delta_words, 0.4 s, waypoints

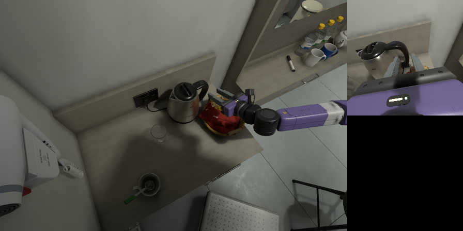R 201 647 464, -50 42 76, 84 1 55, 40. Camera 806, 2 88 47, 100 -2 0

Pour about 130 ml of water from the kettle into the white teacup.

R left 10 down 12 away 16 cw 4 tipright 1 close 1
